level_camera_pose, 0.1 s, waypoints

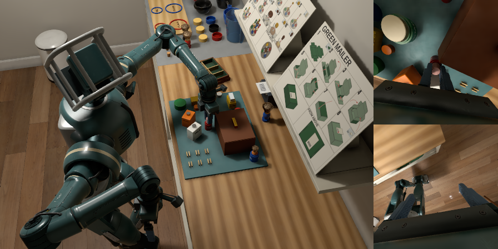R -144 1123 665, 0 100 0, -4 0 -100, 110. L 46 1325 1281, 0 100 0, 41 0 -91, 19. Base. Camera 2242, -3 73 69, 100 4 0
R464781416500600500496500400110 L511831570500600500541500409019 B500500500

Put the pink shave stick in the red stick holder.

L511831570500600500541500409059 B500501500
